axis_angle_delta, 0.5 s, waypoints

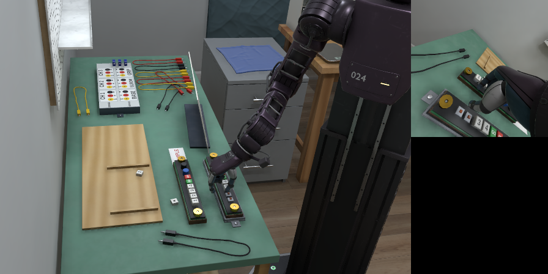R 269 -286 75, 0 0 -100, 70 -71 0, 17, tips 13 18 104, 12 60 106, 6 36 62, -8 34 55, -18 33 50. Base. Camera 1178 162 896, -73 -41 -54, -53 85 7

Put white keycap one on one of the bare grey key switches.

position: 6.1 -12.2 -0.7; rotation: -0.01 -0.03 1.00 9.9; gripper: 1.6; thumb: 0.0 0.0 0.0; index: 0.0 0.0 -0.1; middle: 0.0 0.0 0.0; little: 0.0 0.0 0.0
